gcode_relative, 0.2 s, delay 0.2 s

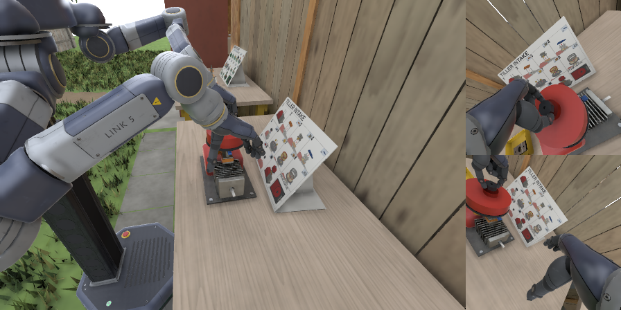R 464 -290 320, 0 1 -100, 91 42 0, 96, tips 15 -12 123, 21 106 124, 4 107 126, -13 107 122, -28 105 102. L 502 13 278, 0 1 -100, -100 4 0, 15, tips 20 -26 124, 14 -69 125, 6 -43 65, -9 -40 58, -21 -41 52. Base. Camera 380 -688 606, 18 81 -56, 98 -20 1

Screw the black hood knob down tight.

T2 G91 G1 X0.5 Y0.3 Z-0.1 A-0.4 B0.0 C-7.0 S0.2
T2 M100 (thumb) -1.8 -1.2 -1.1
T2 M100 (index) 0.0 0.9 -0.2
T2 M100 (ring) -0.9 -0.7 -0.7
